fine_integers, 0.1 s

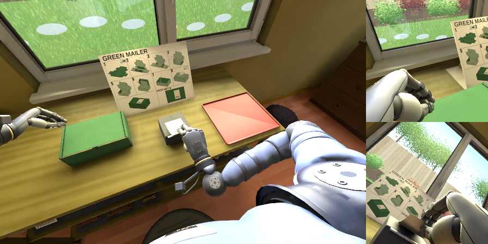R 428 -132 114, 86 5 -50, 50 3 87, 0, tips 15 43 123, 24 53 125, 6 53 125, -10 41 57, -22 41 52. L 604 292 147, 16 -55 -82, -98 0 -19, 0, tips 15 -44 124, 22 -53 126, 4 -52 125, -13 -51 122, -28 -53 110. Base. Head -20 52. Camera 120 -26 589, 58 -21 -78, -34 -94 0
42770,-13237,11447,15436,16408,9477,0,1506,4257,12309,2378,5330,12515,599,5333,12527,-967,4116,5732,-2157,4060,5200,60398,29155,14711,18936,-20132,7735,0,1476,-4370,12376,2156,-5333,12575,392,-5203,12527,-1273,-5070,12185,-2766,-5312,10962,0,0,0,-3518,9012

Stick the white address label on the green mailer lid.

42661,-12738,14160,15425,16400,9487,0,1628,5262,11933,2212,4642,12247,544,4717,12174,-968,4210,5651,-2136,4102,5154,60445,29179,14661,18938,-20127,7730,0,1505,-4773,12317,2120,-5035,12474,396,-5164,12511,-1274,-5064,12186,-2774,-5305,10962,1,0,-1,-3514,9012
